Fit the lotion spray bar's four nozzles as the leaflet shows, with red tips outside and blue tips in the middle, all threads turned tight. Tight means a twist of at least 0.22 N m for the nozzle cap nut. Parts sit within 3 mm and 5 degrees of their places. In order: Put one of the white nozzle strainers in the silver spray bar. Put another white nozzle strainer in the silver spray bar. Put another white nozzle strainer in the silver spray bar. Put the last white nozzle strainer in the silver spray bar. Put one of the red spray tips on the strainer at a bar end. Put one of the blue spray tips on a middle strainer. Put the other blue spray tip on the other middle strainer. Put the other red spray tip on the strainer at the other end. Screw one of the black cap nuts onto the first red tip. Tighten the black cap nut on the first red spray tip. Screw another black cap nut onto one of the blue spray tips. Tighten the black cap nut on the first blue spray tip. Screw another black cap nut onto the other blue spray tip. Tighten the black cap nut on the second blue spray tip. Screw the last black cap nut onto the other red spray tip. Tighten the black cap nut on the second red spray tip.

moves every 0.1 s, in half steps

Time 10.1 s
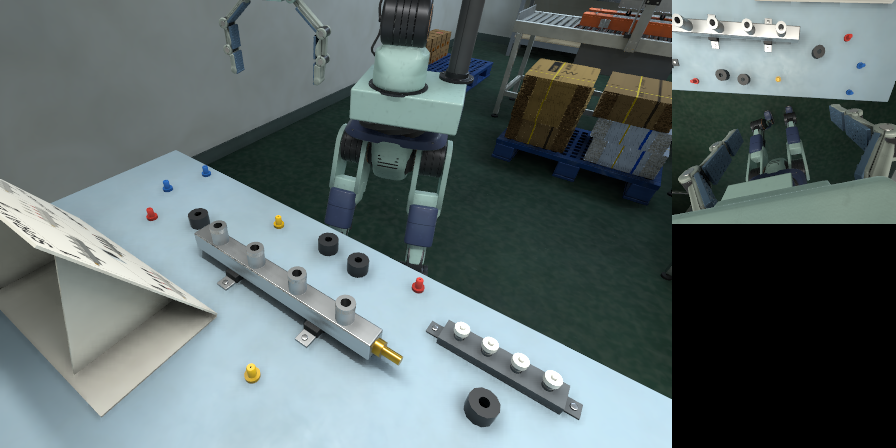C539 R480551412500600500405500531138e537453472

hold
B504503500
B512510500
B522518499
B528522499
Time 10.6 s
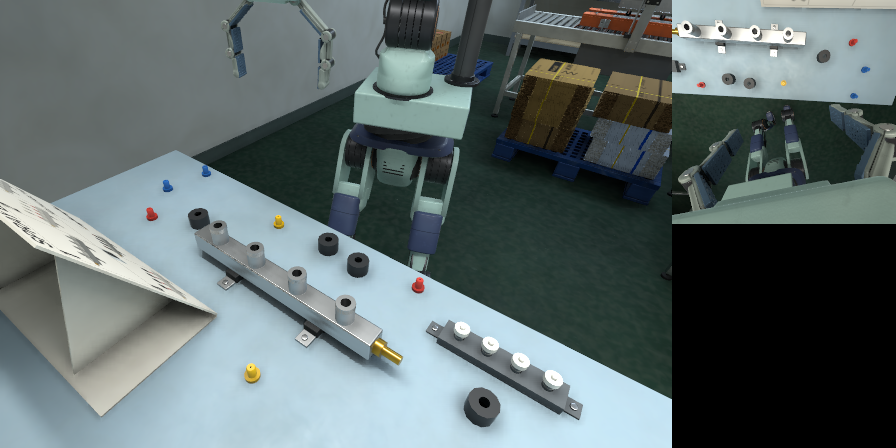C539 R482551406500600500405500531138e540453466

B527521500
B518514500
hold
hold
hold
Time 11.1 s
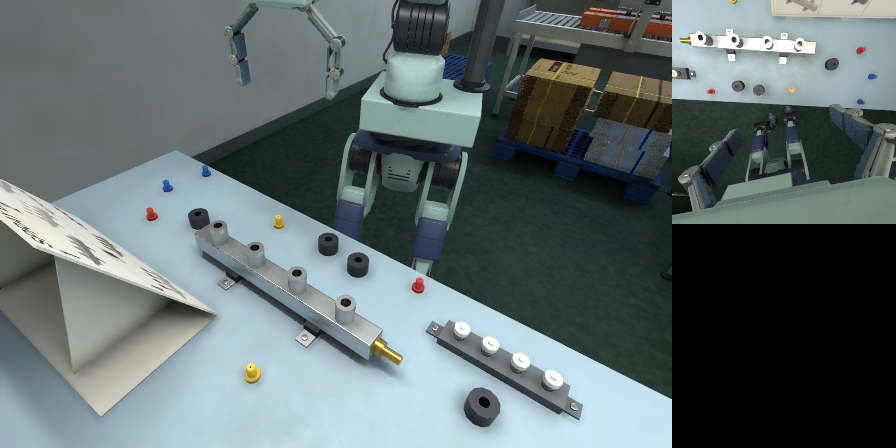C539 R485551397500600500405500531138e543453456

hold
hold
hold
R510506491500498500460
R524512478500496500460
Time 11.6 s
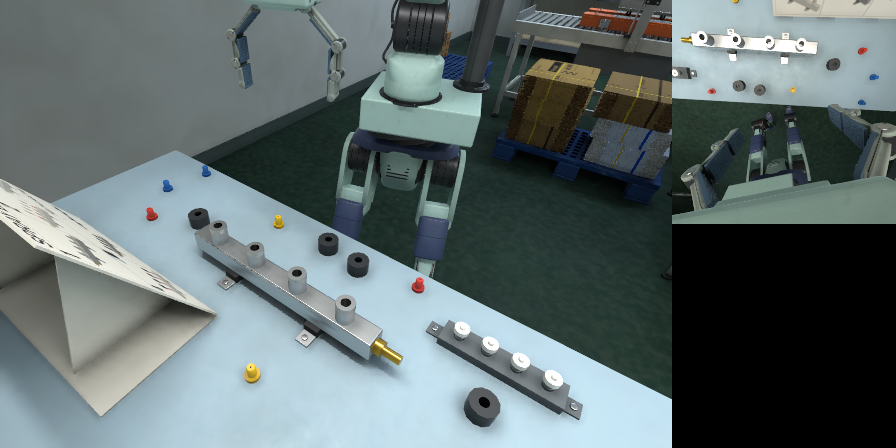C539 R487552395500600500405500530131e543453456

R542522459500494500460
R559532443500490500460
R569538433500488500460
R573540427500486498460
R571540428500484498460
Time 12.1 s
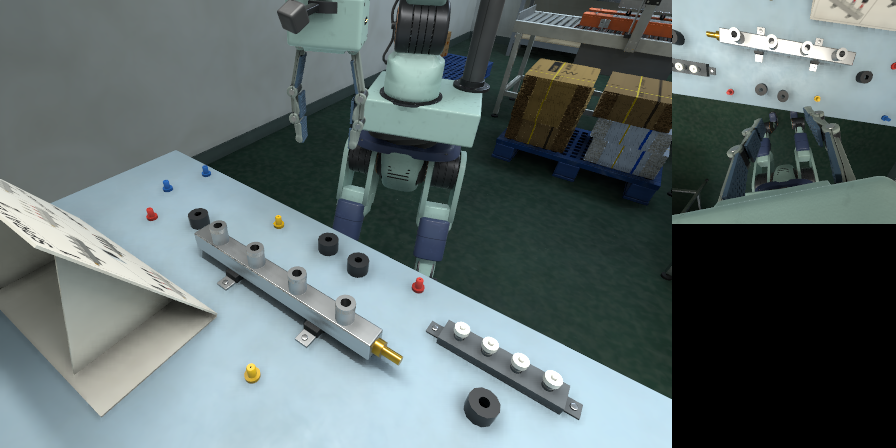C539 R504561378500600501402500519061e544455448

R572540430498484500471
R574540429498484500500
R574538429498484499500
R572540430498484499500
R574540429500484500500
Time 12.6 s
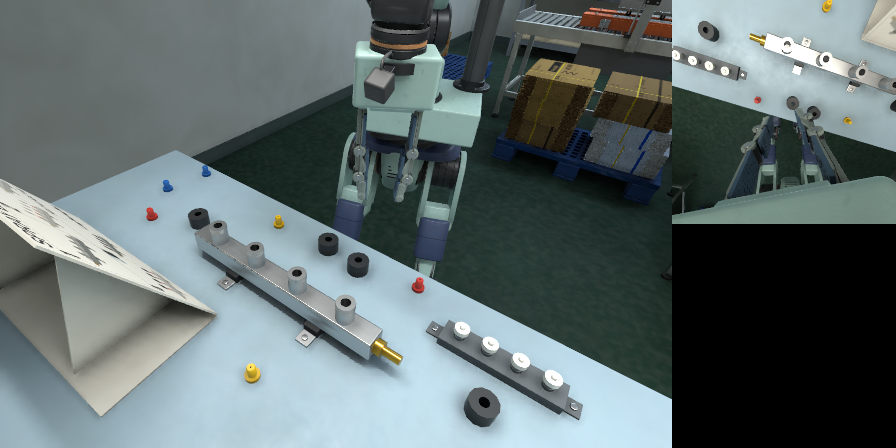C539 R524572359500600501400500504040e547460433

R574542429500484500500
R571544428498484499500
R570546430498486499500
R570548432498486499500
R567556435498484500500
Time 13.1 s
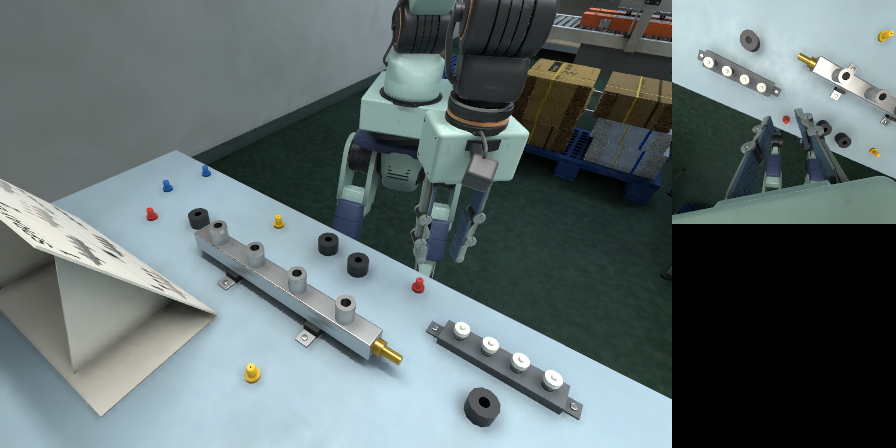C539 R544585340500600501401500490040e553470416

R560560441498484500500
R545558455498486499500
R532554468498488499500e516536463
R515540484498492499500
R505524495498496500500
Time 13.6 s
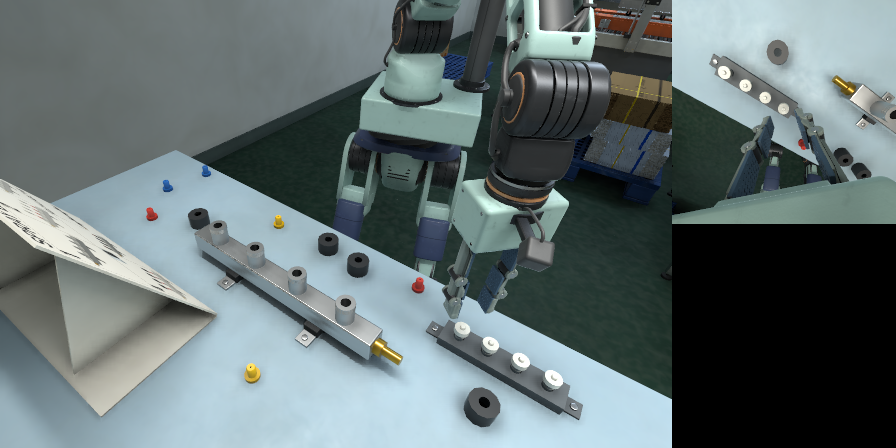C539 R553598331500600501402500479040e557481404

R500510500
hold
hold
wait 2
R500510498
R501520494
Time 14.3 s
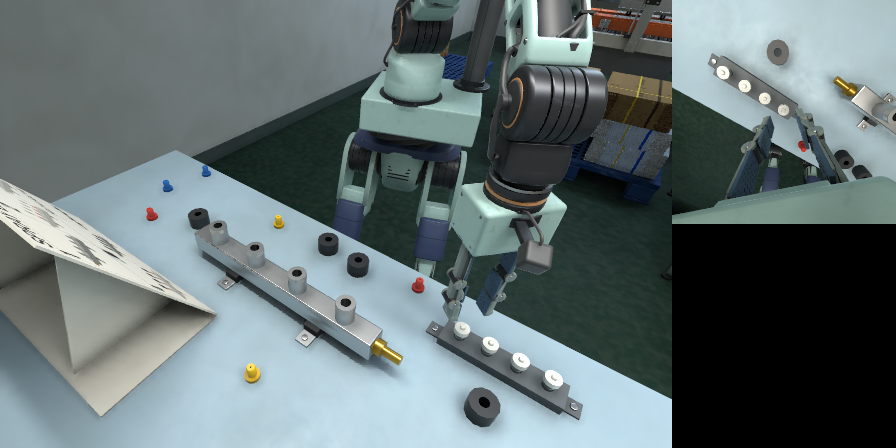C539 R553600331500600500402500479040e557482403

R500532492
R501538494
R501534498
R500522500
hold
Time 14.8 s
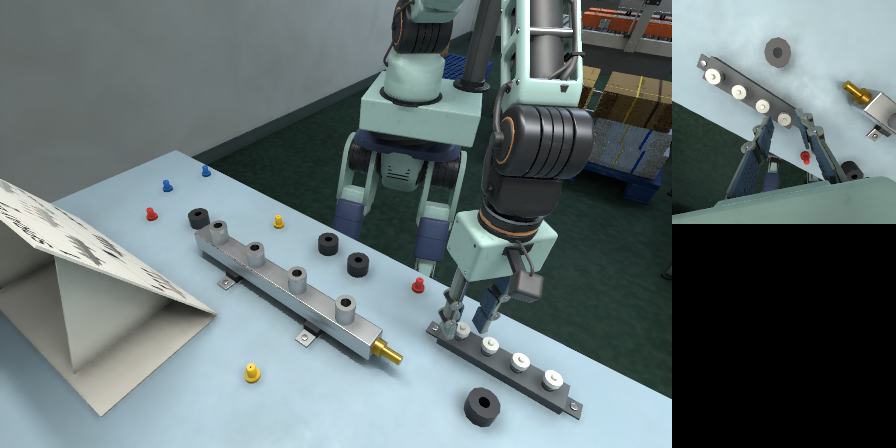C539 R554608329500600500402500479040e557486399

hold
hold
R500500500500500500460
hold
hold
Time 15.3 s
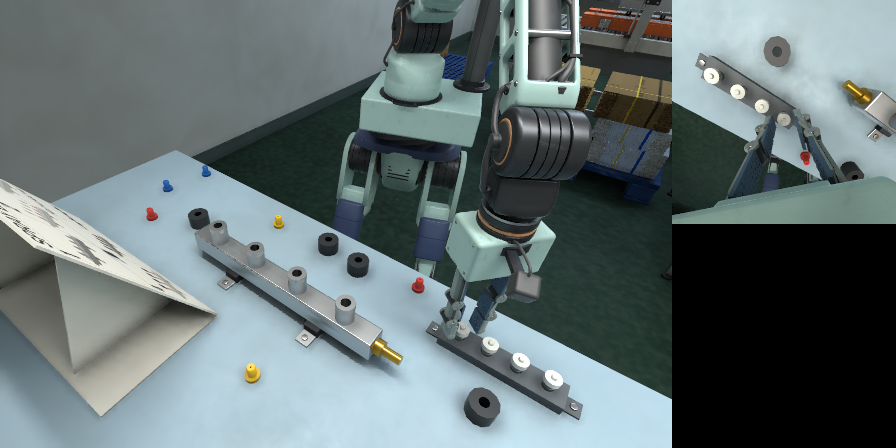C539 R553608329500600500402500479033e557486399

hold
hold
hold
R500494498
R500482498
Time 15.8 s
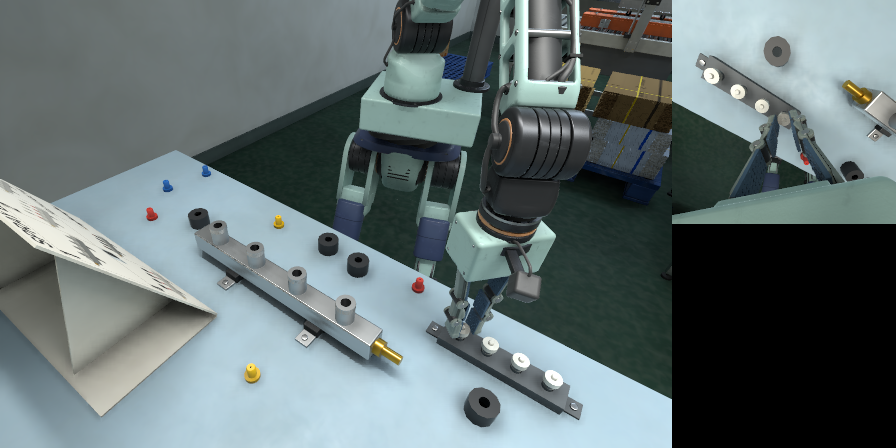C539 R553608329500600500402500479021e557486400

R500458500
R500432500
R492416500
R475414500
R449424500
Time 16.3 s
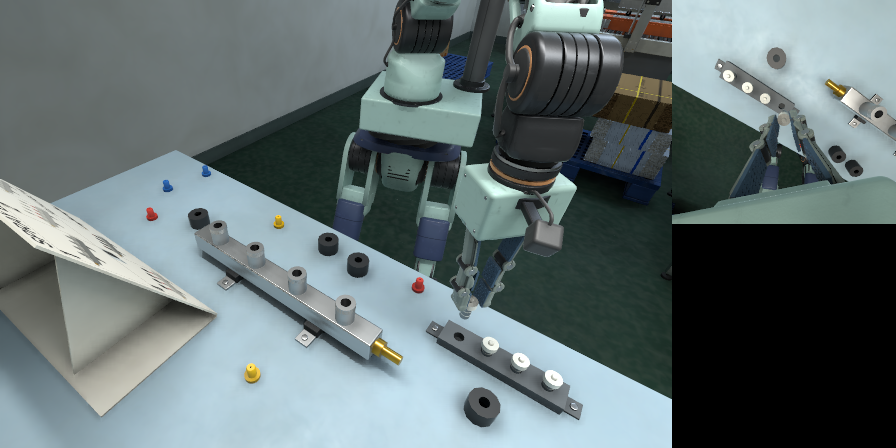C539 R551590329499600500402499479021e556478406

R424442501
R410466502
R402482500
R400494503
R402500502
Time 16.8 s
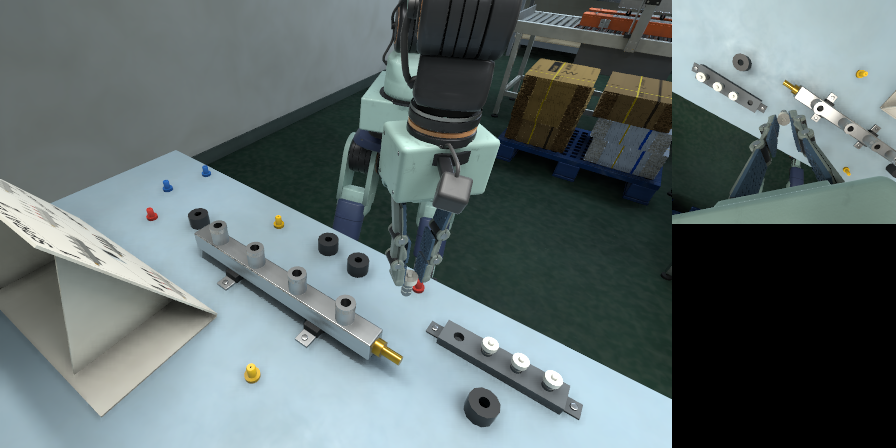C539 R527581330500600500402500479021e545477408

R412506502
R431510502
R455512500
R475512500
R492510500
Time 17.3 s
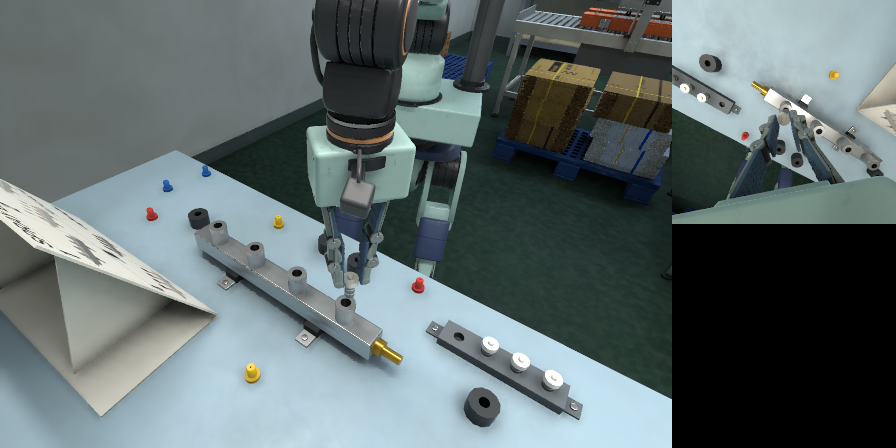C539 R511583330500600500402500479021e537480406

hold
hold
R500500500
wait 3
R499502502
R497504503
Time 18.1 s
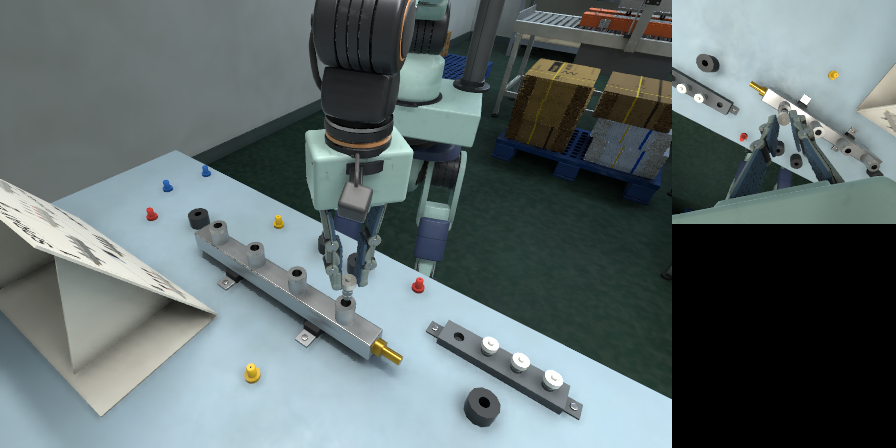C539 R510584330500600500402500479021e537480406

R497506503
R499508502
R500512502
R500516502
R500516500
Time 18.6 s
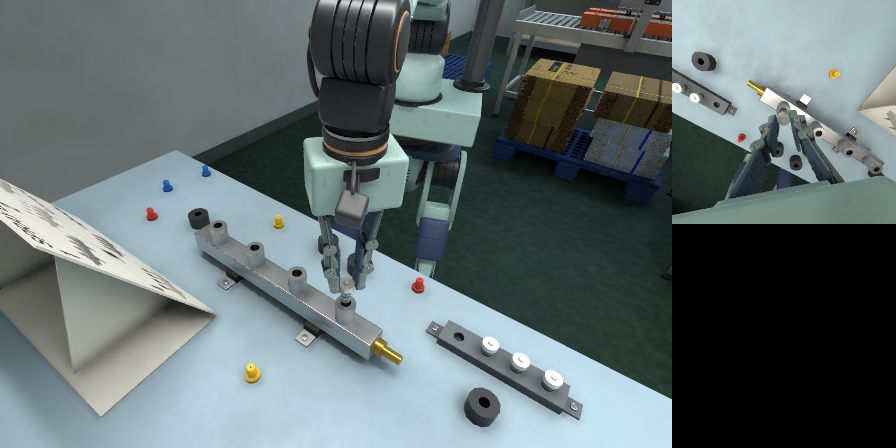C539 R510587331500600500402500479021e537481405

R500514500
R502510500
hold
R500500500
hold
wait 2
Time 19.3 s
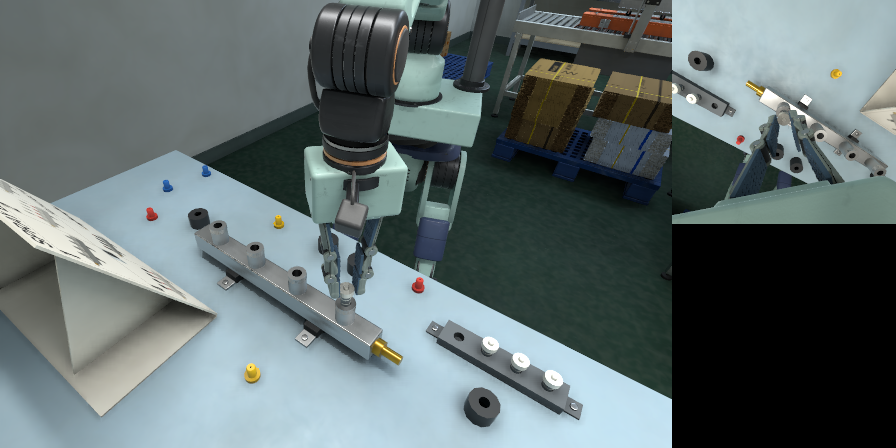C539 R510589331500600500402500479021e537481405

R500510500
R500518500e504508493
R500522500e504508493
R500518500e501506494
R500514500e499504496
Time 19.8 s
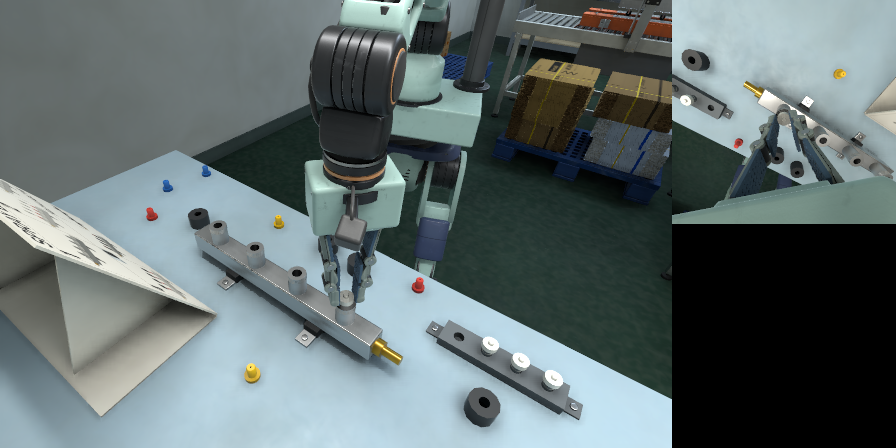C539 R510593331500600500402500479021e537483403

R500510500e500502498
Re500502500
hold
hold
hold
R500500500500500500513
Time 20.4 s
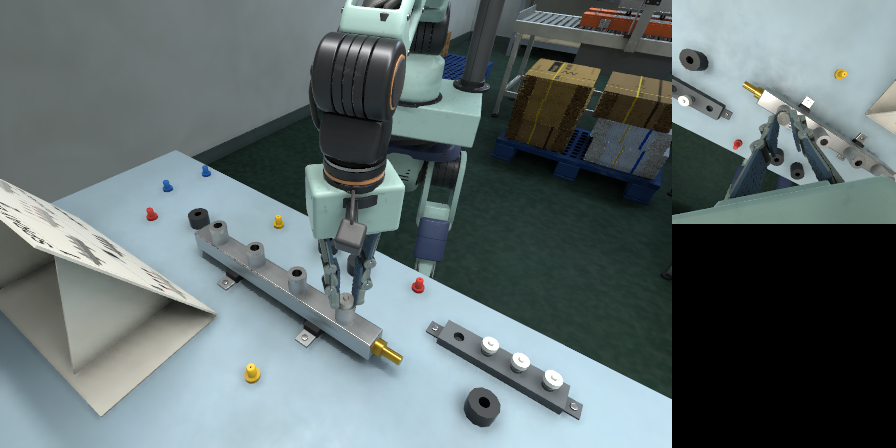C539 R510594331500600500402500479021e537483403

hold
hold
hold
R500494500
R500480500
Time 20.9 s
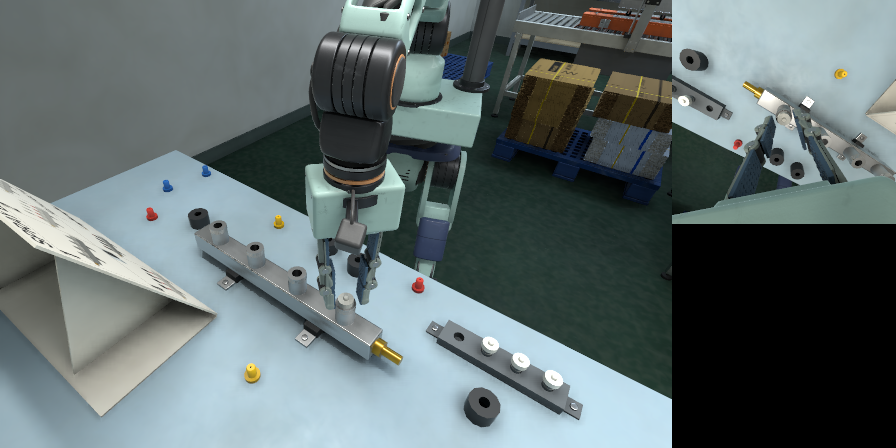C539 R510594331500600500402500479034e537483403

R508466498500500500506
R522456497
R546464493
R575482487
R593504485
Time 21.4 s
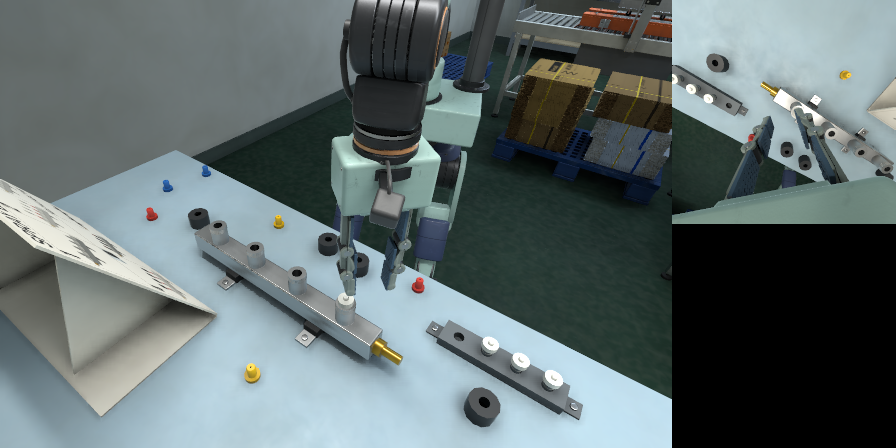C539 R520585329500600500402500479040e542480406

R599518485500502500500
R597528486
R597532486500502498500
R595532486500502498500
R595532486500502500500
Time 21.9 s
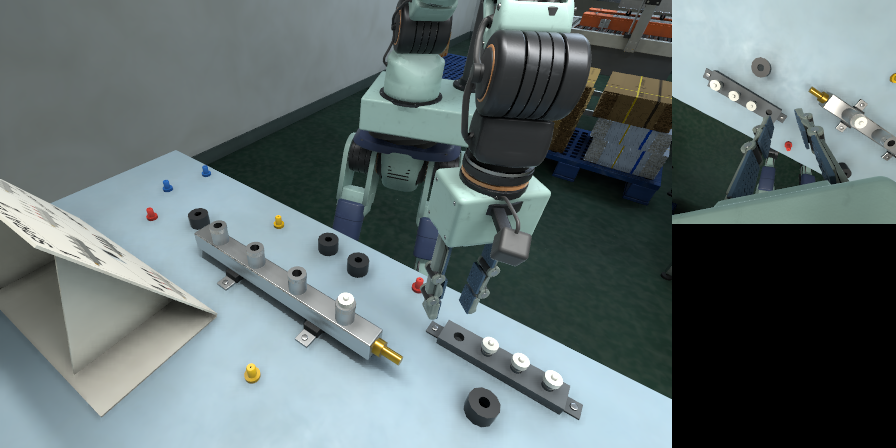C539 R546592325500600500402500481040e553482403

R581532487500502500500
R565530489
R542526494500502498500
R520520497
R508512498
